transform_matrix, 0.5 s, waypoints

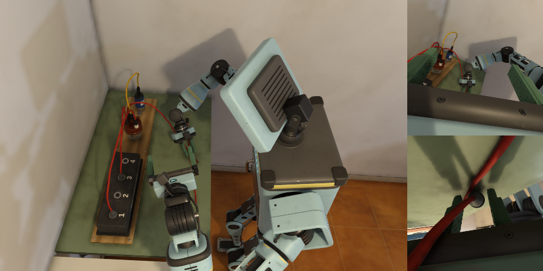R 338 -291 21, -40 58 -71, -82 -57 0, 37. L 405 100 534, 21 -97 -7, -96 -22 19, 110. Base. Camera 359 615 1266, -5 -63 -77, -100 -2 9
right matrix: 0.407 -0.821 -0.400 0.338 -0.585 -0.571 0.576 -0.291 -0.702 0.000 -0.712 0.021; gripper: 0.037
left matrix: 0.206 -0.955 0.212 0.405 -0.028 -0.222 -0.975 0.100 0.978 0.195 -0.072 0.534; gripper: 0.110
base: 0.000 0.000 0.000

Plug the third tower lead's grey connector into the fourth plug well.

right matrix: 0.407 -0.821 -0.400 0.339 -0.584 -0.571 0.577 -0.290 -0.702 -0.001 -0.712 0.021; gripper: 0.000
left matrix: 0.206 -0.955 0.212 0.406 -0.028 -0.222 -0.975 0.100 0.978 0.195 -0.072 0.534
